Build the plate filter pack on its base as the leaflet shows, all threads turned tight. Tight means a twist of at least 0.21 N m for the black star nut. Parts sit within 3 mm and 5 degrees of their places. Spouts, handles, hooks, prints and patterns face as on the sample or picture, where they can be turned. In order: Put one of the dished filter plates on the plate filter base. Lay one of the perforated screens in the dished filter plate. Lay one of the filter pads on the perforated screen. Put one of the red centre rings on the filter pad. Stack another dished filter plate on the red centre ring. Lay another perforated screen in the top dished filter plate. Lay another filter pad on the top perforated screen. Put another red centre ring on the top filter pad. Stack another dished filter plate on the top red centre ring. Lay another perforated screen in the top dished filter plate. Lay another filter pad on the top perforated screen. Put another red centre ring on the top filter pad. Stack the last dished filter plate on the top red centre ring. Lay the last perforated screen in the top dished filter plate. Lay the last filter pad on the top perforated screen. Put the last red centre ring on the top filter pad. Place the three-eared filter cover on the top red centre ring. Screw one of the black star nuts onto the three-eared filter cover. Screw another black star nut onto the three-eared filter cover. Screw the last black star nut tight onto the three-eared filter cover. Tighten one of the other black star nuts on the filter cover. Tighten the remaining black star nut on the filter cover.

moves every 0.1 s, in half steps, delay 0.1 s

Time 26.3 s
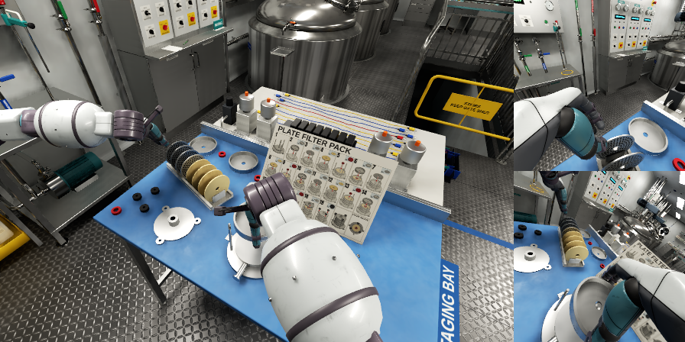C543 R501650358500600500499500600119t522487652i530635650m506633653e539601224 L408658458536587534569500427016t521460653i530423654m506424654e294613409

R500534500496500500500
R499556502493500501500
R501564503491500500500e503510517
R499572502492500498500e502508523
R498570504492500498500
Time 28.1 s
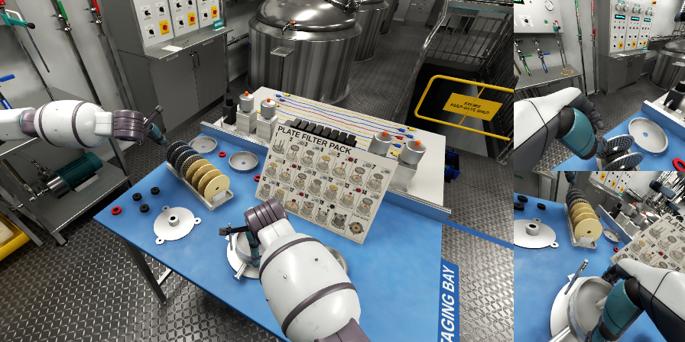C543 R501678359500599490499510599119t522487652i530635650m506634653e540607231 L408658458536587534569500427016t521460653i530423654m506424654e294613409

R500476500t500499499m500501499
R500462500t500498499i500502499m500502499
R500444500t500498499i500502499m500502499
R500414500t499491496i500506496m500505497e501472494
R500392500t499489494i500510493m500508494e500464500
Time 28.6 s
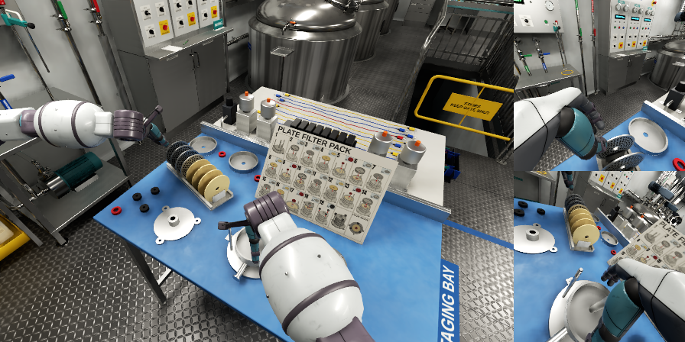C543 R501671359500599490499510599119t522485651i530637649m506635652e540605231 L408658458536587534569500427016t521460653i530423654m506424654e294613409

R502378501t498489493m500508494e501460498
R511382501t497494496
R543398508i500501500
R576420512t501499499i500499501
R605446517i500498502
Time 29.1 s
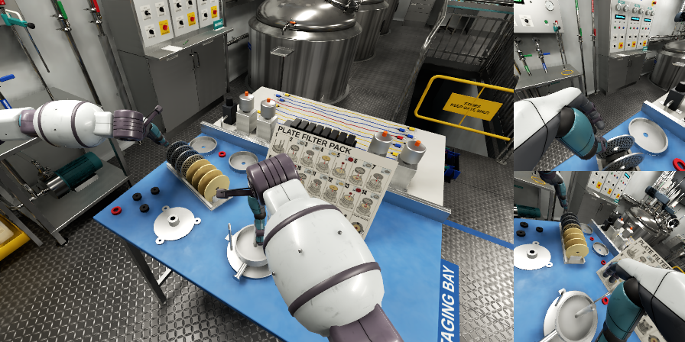C543 R504643359500600490499510600119t519473644i530646643m506644646e540597230 L407657457536587534569500427016t521460653i530423654m506424654e294613409

R615462520i500498501 L502502501
R619476520t501500500 L504516502
R619482520500500500500e501492512 L508532506
R617488519 L513542511
R611490518 L515540514
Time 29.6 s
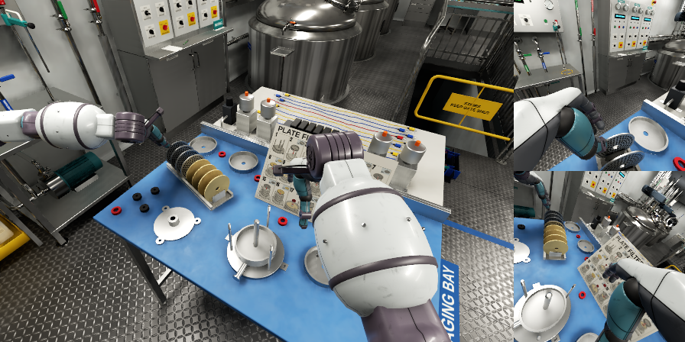C543 R531633364499599490498510599119t521472644i530644644m506645646e540596232 L408661458536587534569500427016t521460653i530423654m506424654e294614409

R587498513 L512534512
R560498509 L509524509
R527498504 L505510504
R508498502
hold
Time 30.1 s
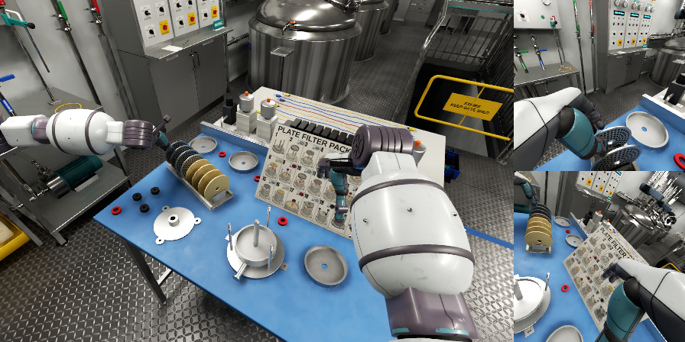C543 R551632367499599490498510599119t521472644i530644644m506645646e540596237 L411668461536587534569500427016t521460653i530423654m506424654e297618409

hold
hold
Rt500503502i500497502m500496502 Lt500495499i500502500m500503500
Rt500507505i500494505m500493505 Lt500494499i500504500m500504500
Rt500510506i500491506m500490506 Lt500494500m500505500
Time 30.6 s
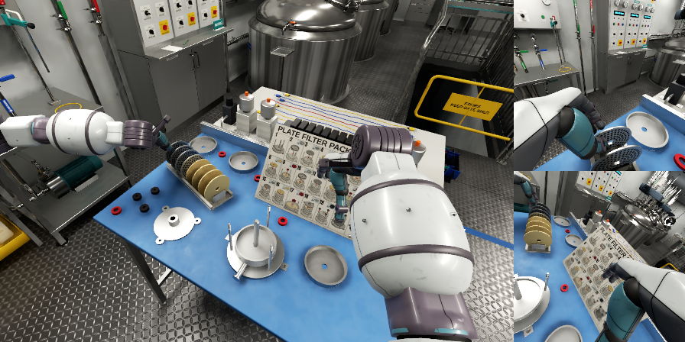C543 R551632367500599490499510599119t521473644i530643645m506644646e540596237 L411668461536587534569500427015t521460653i530423654m506424654e297618409

Rt500510506i500489507m500489507 Li500504500m500505500
Ri500489506m500489505 Lt500497500i500504500m500505500
Rt500507503i500489504m500489502 Lt500496500i500504500m500505500
Rt500508502i500489502m500489500 Lt500495500i500504500m500505500
Rt500510502i500491501m500489500 Lt500501500i500504500m501500500
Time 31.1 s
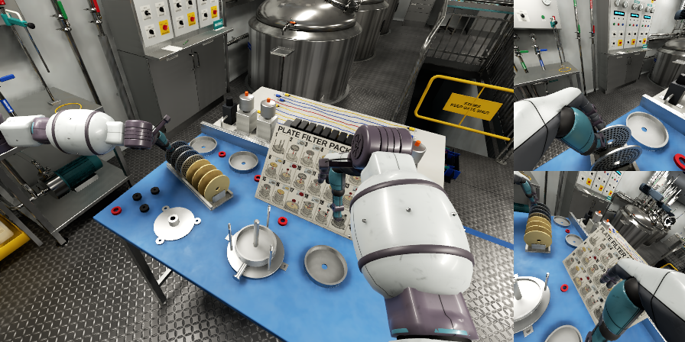C543 R551632367500600490499510599119t521485651i530628654m506627655e540596237 L411668461536587534569500427002t521453653i530430654m506432654e297618409

Rt500509501i500491500m500489500 Li500504500
Rt500509500i500491500m500489500 Lt500494498i500501499m500503499
Rt500509500i500490500m500489500 Lt501486496i500504498m500505498
Rt500510500i500490500m500489500 Lt502480494i499507497m500507498
Rt500510500i500489500m500489500 Lt502481493i499510496m500507497
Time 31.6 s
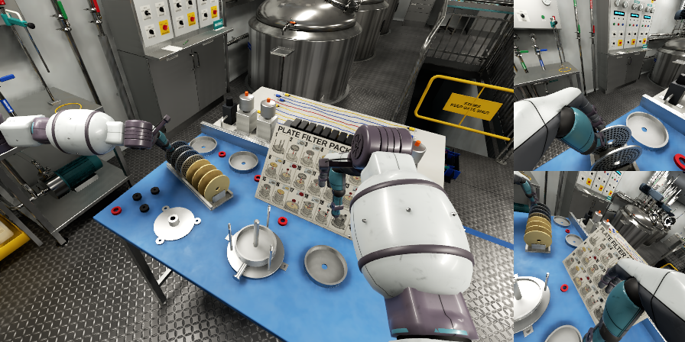C543 R551632367500600490499510599090t521500653i530612655m506610654e540596237 L411668461536587534569500427000t521452653i530432654m506433655e297618409

Rt500511500i500489500m500489500 Lt502482494
Rt500511500i500489500m500489500
Rt500510500i500490500m500489500
Rt500510500i500489500m500489500
Rt500510500i500489500m500489500
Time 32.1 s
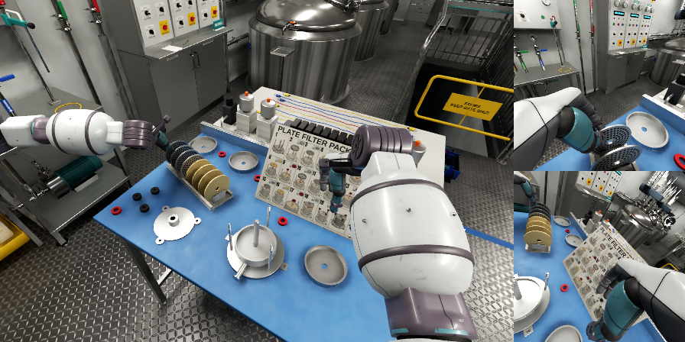C543 R551632367500600490499510599057t521516653i530595655m506592654e540596237 L411668461536587534569500427000t521451653i529433654m505433655e297618409

Rt500510500i500489500m500489500
Rt500510500i500489500m500493500
Rt500511500i500493500m500495500
Rt500511500i500494500m500496500
Rt500501499i500497499m500498499
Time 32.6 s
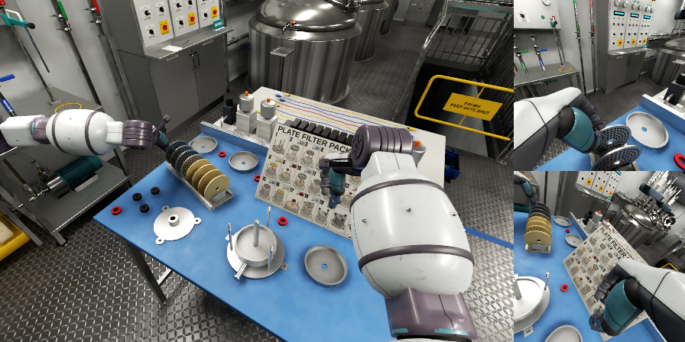C543 R551632367500600490499510599027t521531654i530578655m506578654e540596237 L411668461536587534569500427000t521451653i529433654m505433655e297618409

Rt501506498i500493498m500496499
Rt500502500i500499500m500499500
hold
Rt500502501
Rt500503499i500498499m500499500 Lm501508496
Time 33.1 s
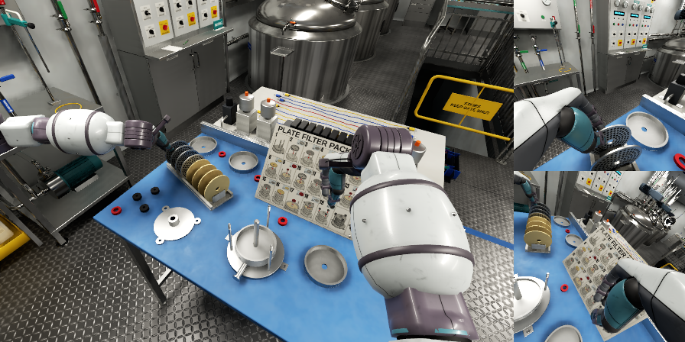C543 R551632367500600490499510599016t522538653i530574655m506575654e540596237 L411668461536587534569500427000t521451653i529433654m505433655e297618409

Rt500502500i500501500m500501500 L500490500
Ri500501500 L500474500e503484504
L500454500e500474504
L498442499e498470504
L501424498498500499500e496468503
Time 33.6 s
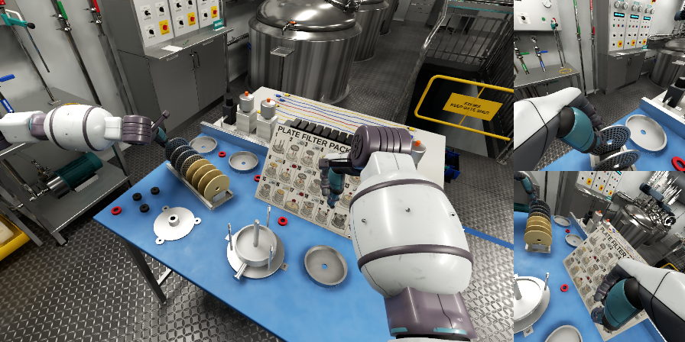C543 R551632367500599490499510599014t522540653i530575655m506576654e540596237 L411662461536587534569500427000t521451653i529433654m506433654e297615410

L503404495494502499500e498460504
Re500494500 L508388488485506495500e496454503
L518384477474512490500t501483493e499454502
L533392465465514485500e507458503
L546406451461516483500e522466506
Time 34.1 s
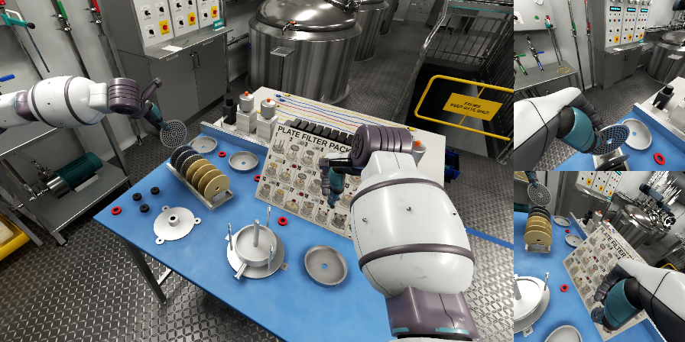C543 R551632367500600490499510599014t522540653i530575655m506576654e540595237 L414637457542588521565487425000t521451653i529432654m506434654e297605410

L559426438460516485500e538478509
L570442429462516486500e548486510
L578464422462516486500e555498511
L581476419461516483500e557506510
L581490415461516483500e554518508
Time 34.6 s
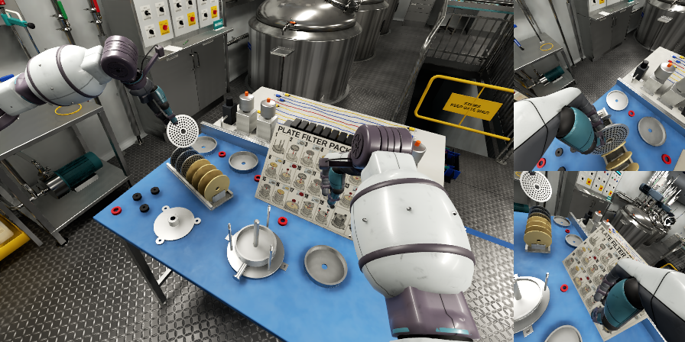C543 R551632367500600490499510599014t522540653i530575655m506576654e540595237 L430622439554583486551455427000t521451653i529432654m506434654e306600412

L581498415461514483500e555526506
L581510415460514485500e556534505
L583518416460516485500e556544503
R500500500 L585524417461516483500e560550500
L585530417461516483500e559556497
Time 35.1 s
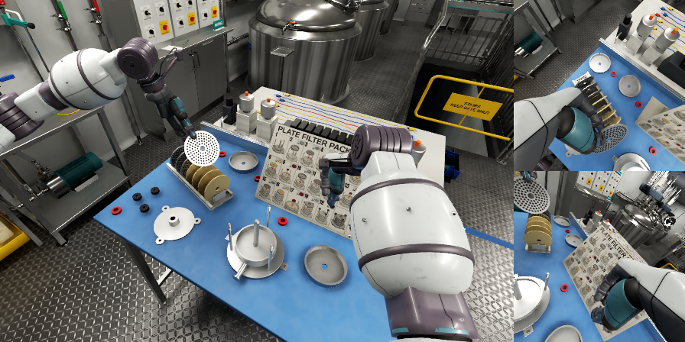C543 R551632367500599490499510599014t522540653i530575655m506576654e540595237 L451622416560566454535427441000t521451653i529432654m506434654e321606414

L584534418461514483500e561562494
L584540418461514483500e560568491
L584544418461514483500e560570487
L582548418461516483500t500483494
L581550419461514483500
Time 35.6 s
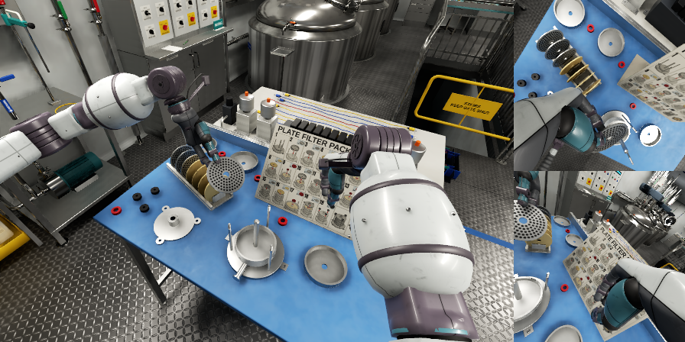C543 R551632367500599490499510599014t522540653i530575655m506576654e540596237 L472630394559538429517408465000t521451653i529432654m506434654e336621413

L581556419461514483500
L579558425463514484500
L573558431465514485500
L557552446472510489500
L536540466481504493500
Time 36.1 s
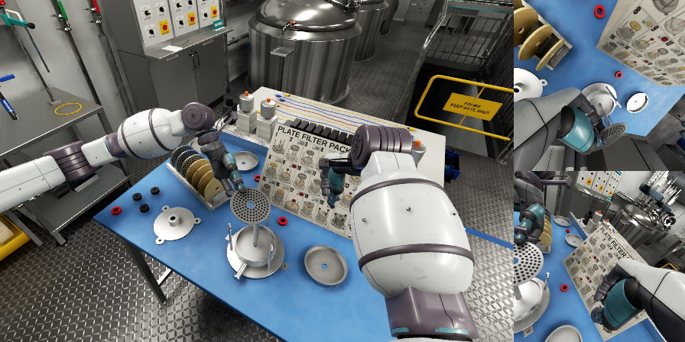C543 R551632367500599490499510599014t522540653i530575655m506576654e540595237 L491641375552507415502400494000t521452653i529433654m506434654e353641405

L517526484491502496500
L504520495
L499514497
hold
L500502500
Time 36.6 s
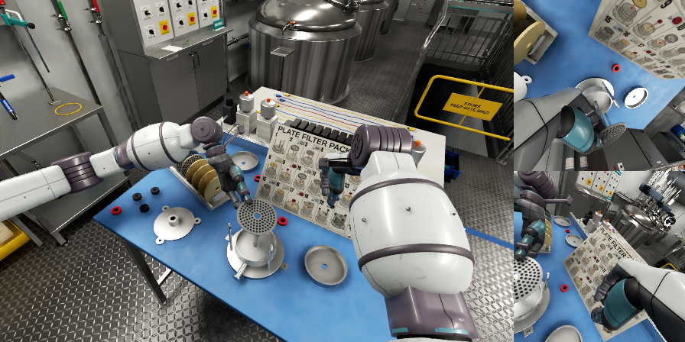C543 R551632367500600490499510599014t522540653i530575655m506576654e540595237 L495647372550500414500400500000t521452653i529433654m506434654e357649401

hold
hold
hold
L499508497
L498518495
L498524495
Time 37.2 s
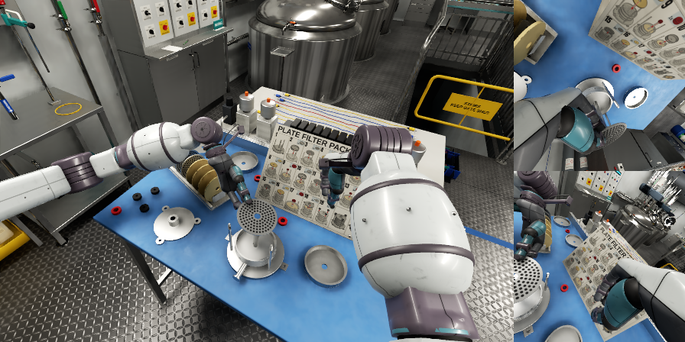C543 R551632367500600490499510599014t522540653i530575655m506576654e540595237 L495648372550500414500400500000t521452653i529433654m506434654e357649401

L499520497
L501518498
L500516500e496502500
L500510500
hold
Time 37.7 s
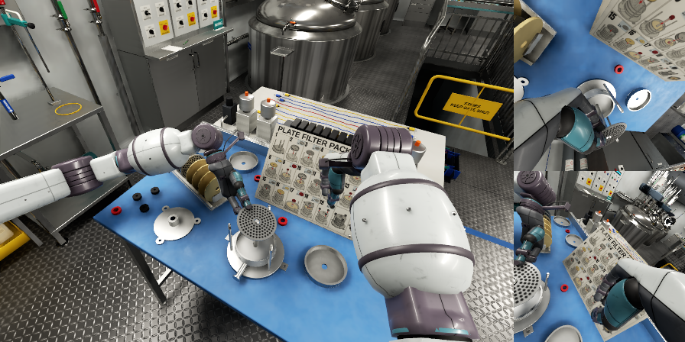C543 R551632367500600490499510599014t522540653i530575655m506576654e540595237 L495653371550500414500400500000t521452653i529433654m506434654e356651400

hold
L501502498505498503500
L501506498510498507500
L502512496521500512500
L502520496527500518500
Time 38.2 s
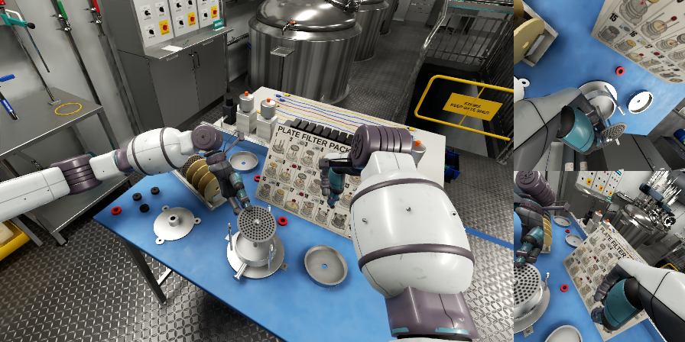C543 R551632367500599490499510599014t522540653i530575655m506576654e540595237 L495654371551504414502400496000t521452653i529433654m506434654e356650401

L503524495532500520500
L502530496534500521500
L502534496535500519500
L502536496535500519500
L503536495535500519500
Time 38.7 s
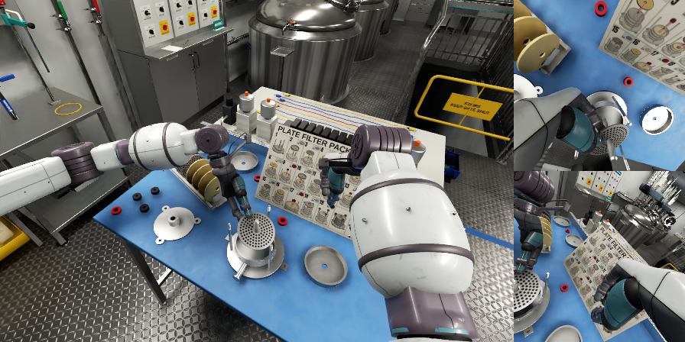C543 R551632367500599490499510599014t522540653i530575655m506576654e540595237 L495662371548534419518406470000t521451653i529433654m506434654e361639403

L503536495534500521500
L504536495534500521500e538454499
L504536495532500520500
L504526495526500515500
L502520496520498510500t499484495m501508496
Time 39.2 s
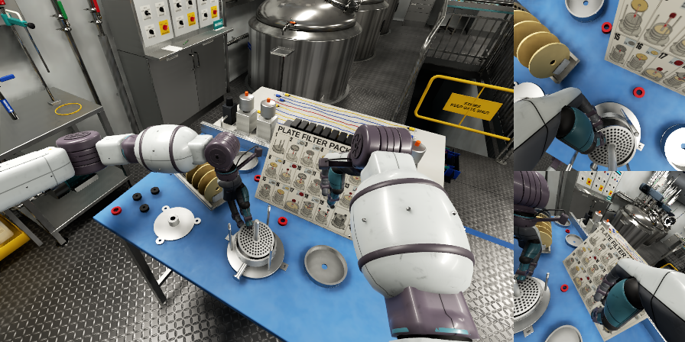C543 R551632367500600490499510599014t522540653i530575655m506576654e540595237 L495672370539563433532422446000t521451653i529432654m506433654e369629404

L501512498511498505500
hold
hold
hold
L500506500t500492497i500506498m500504498
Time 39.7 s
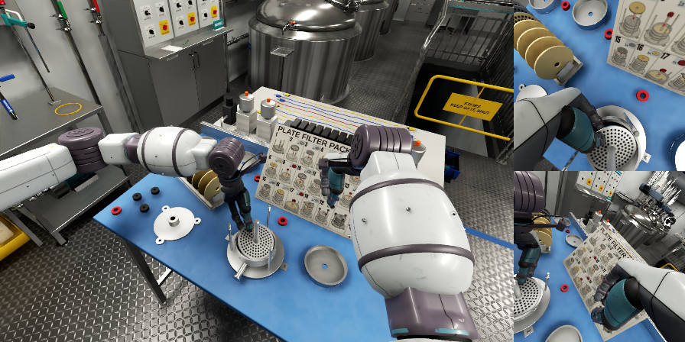C543 R551632367500600490499510599014t522540653i530575655m506576654e540595237 L495674370537570439536429439000t520451653i529432654m506433655e372626403

L498506504t500499500i500501500m500499500
L493506514t500501500i500499500
L482502527500502500500m500499500
L468486538506510496500t500499499i500499499m500498500
L455466543511518492500t500499499i500498500m500498500
